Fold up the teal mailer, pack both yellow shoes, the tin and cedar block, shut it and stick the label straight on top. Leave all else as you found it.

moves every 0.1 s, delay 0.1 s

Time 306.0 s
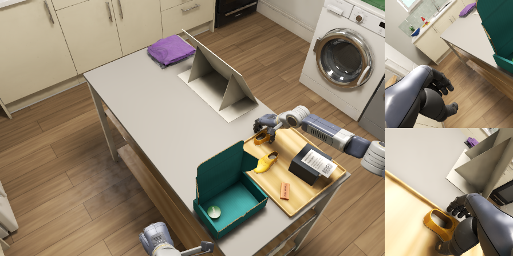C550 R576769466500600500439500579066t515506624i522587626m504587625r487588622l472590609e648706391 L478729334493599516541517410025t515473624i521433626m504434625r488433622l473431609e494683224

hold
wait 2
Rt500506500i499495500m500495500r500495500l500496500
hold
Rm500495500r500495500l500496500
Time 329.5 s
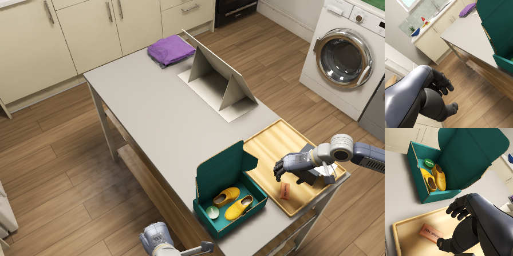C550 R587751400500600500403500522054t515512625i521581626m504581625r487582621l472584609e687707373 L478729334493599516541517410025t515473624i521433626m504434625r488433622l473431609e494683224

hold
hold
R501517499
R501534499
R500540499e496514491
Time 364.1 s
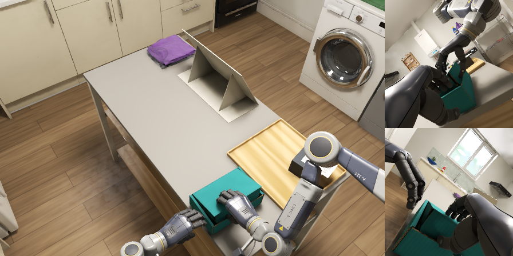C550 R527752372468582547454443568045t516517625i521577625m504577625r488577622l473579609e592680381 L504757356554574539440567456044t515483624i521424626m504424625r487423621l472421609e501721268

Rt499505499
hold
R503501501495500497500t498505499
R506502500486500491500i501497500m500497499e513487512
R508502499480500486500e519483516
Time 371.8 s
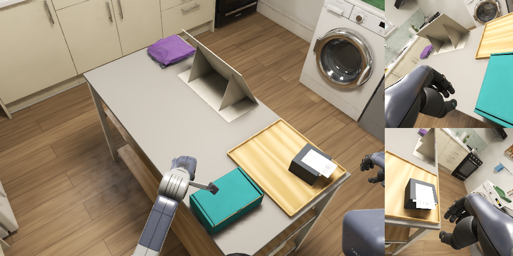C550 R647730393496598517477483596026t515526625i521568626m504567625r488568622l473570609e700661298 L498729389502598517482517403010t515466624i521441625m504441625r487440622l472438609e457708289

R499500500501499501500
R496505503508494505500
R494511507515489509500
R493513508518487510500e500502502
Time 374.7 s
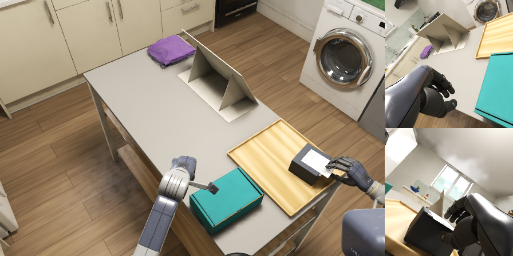C550 R630756414439553559462415537026t515526625i521568626m504567625r488568622l473570609e686702321 L497729389502598517483517403010t515466624i521441625m504441625r487440622l472438609e457709289

hold
hold
Rt500506500i500494500m500495500r500495500l500495500
hold
R499500499t500506500i500493500m500494500r500495500l500495500
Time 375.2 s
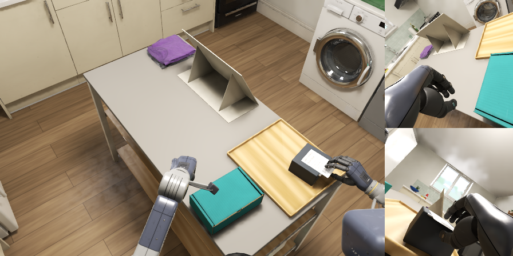C550 R630756414439553559462415537019t515530625i521564626m504564626r488565622l472566609e686702321 L497729389502598517483517403010t515466624i521441625m504441625r487440622l472438609e457709289

Rt500506500i500493500m500494500r500495500l500495500
Rt500505500i500494500m500494500r500495500l500494500
Rt500506500i500493500m500494500r500495500l500494500
Rt500506500i500493500m500494500r500495500l500494500
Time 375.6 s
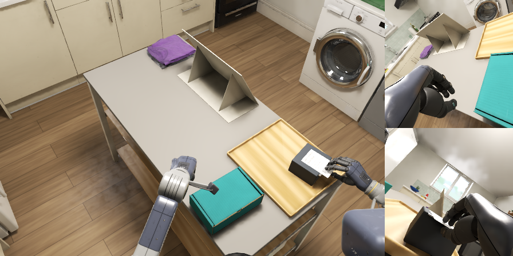C550 R629756414439553559462415537005t515536625i521556626m504557626r488559622l472560609e686702321 L497729389502598517483517403010t515466624i521441625m504441625r487440622l472438609e457709289

Rt500506499i500496499m500494499r500495500l500494500
Rt500504498i500496498m500498499r500491500l500492500
Rt501508497i500494497m500498498
Rt501510496i499492497m500497497
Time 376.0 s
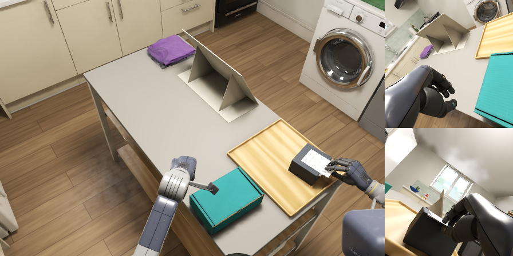C550 R629756414439552559462415536001t515539624i521554626m504555626r487552623l472551610e686702321 L497729389502598517483517403010t515466624i521441625m504441625r487440622l472438609e457709289

Rt501511496i499492497m500496498
Rr501496498
hold
hold
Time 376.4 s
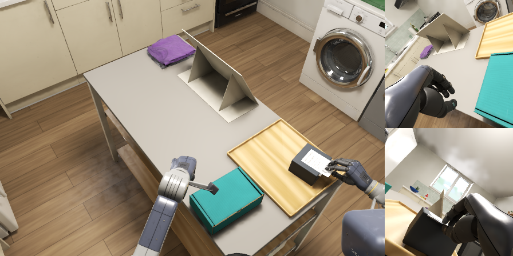C550 R629755414439552559462415536000t515540624i521554626m504554625r488552622l472550609e686702321 L497729389502598517483517403010t515466624i521441625m504441625r487440622l472438609e457709289

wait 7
R501500498
R503496496
R505492495
R507488493
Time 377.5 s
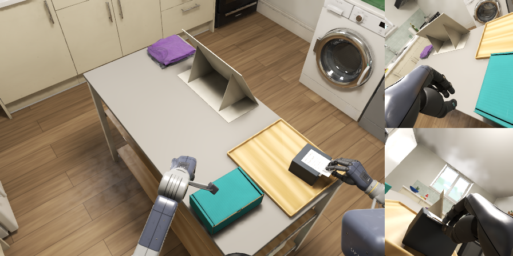C550 R629755414439552559462415536000t515540624i521553625m504554625r488552622l472550609e687702320 L497729389502598517483517403010t515466624i521441625m504441625r487440622l472438609e457709289

R508484491
R507483492
R508479492
R510473490e512478489
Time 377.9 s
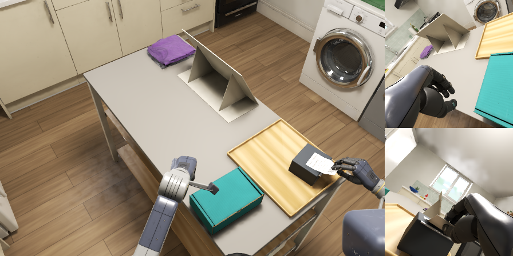C550 R633748410439553559462415537000t515542623i521553625m504553625r488548621l472550609e692695315 L497729389502598517482518403010t515466624i521441625m504441625r487440622l472438609e457709289

R511469488e513474486
R512468487e512474484
R509475489500500500500
R504488494
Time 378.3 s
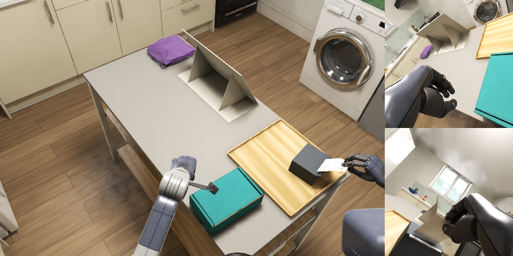C550 R638735406439553559462415537000t515542623i521553625m504553625r488548621l472550609e697685308 L497729389502598517482517403010t515466624i521441625m504441625r487440622l472438609e457709289

Rt501507498
hold
hold
R500499499
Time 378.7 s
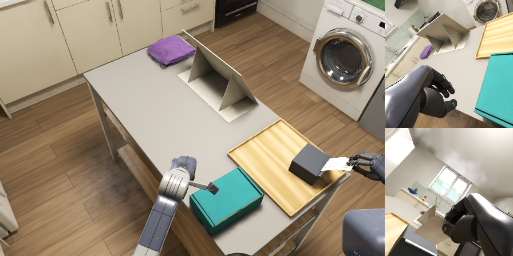C550 R638734405439553559462415537000t515541623i521553625m504553625r488548621l472550609e698684308 L497729389502598517483517403010t515466624i521441625m504441625r487440622l472438609e457709289

hold
R500498499
hold
hold
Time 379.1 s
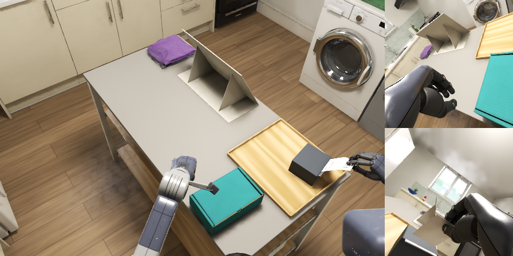C550 R638733405439553559462415537000t515541624i521553625m504553625r488548621l472550609e698684308 L497729389502598517483517403010t515466624i521441625m504441625r487440622l472438609e457709289

hold
R482490499500490498500 L499499498
R465480498500479496500 L498500498
R457476498500475495500 L497500499
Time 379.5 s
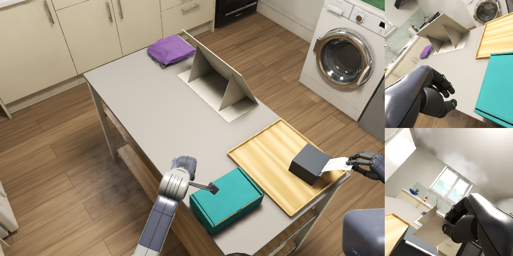C550 R633730405434554552457416533000t515541624i521553625m504553625r488548621l472550609e696679315 L497729389502598517482517403010t515466624i521441625m504441625r487440622l472438609e457709289

R457477497500476495500e484472539 L496500498
R457477497500476495500e479475541 L496500498
R457477497500476495500e475479540 L498500497500500499500
R457477497500475495500e470481540 L498500497
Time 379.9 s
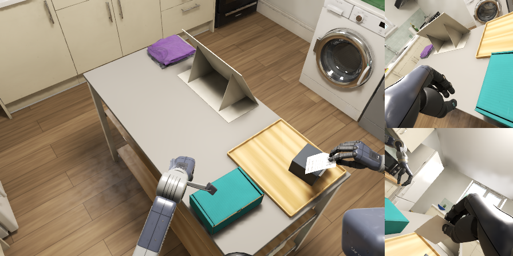C550 R614721403424560526441420513000t515541624i521553625m504553625r488548621l472550609e687668332 L496729388503598517483517403010t515466624i521441625m504441625r487440622l472438609e457709287

R460478498500477496500e468483536 L498499498
R475486498500486498500e479492522
R491495498
L501499498
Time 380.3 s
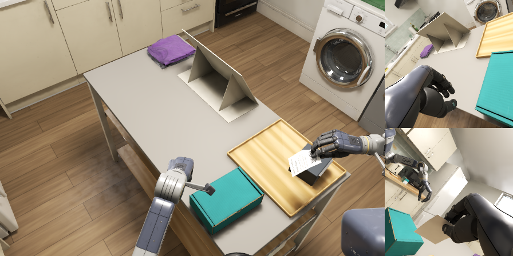C550 R600714401423564505436423497000t515541624i521553625m504553625r488548621l472550609e679664341 L495729388503598517483517403010t515466624i521441625m504441625r487440622l472438609e457709287

hold
hold
hold
R500501500 L499500500
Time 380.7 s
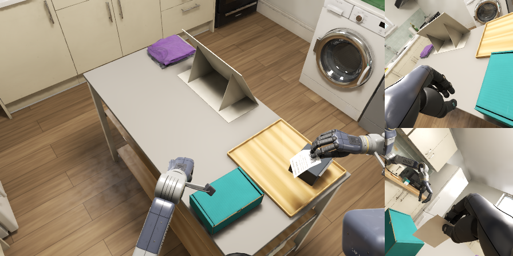C550 R600714401423564505436423497000t515541624i521553625m504553625r488548621l472550609e679664341 L495729388503598517483517403010t515466624i521441625m504441625r487440622l472438609e457709287

R500501500
hold
hold
L500499499
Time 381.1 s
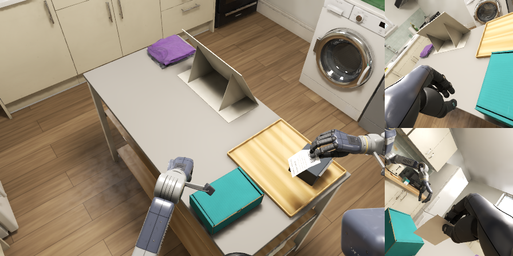C550 R600714402423564505436423497000t515541624i521553625m504553625r488548621l472550609e679664341 L495729388503598517483517403010t515466624i521441625m504441625r487440622l472438609e457709287

B501498507
B502494519
B503490532
B504487544
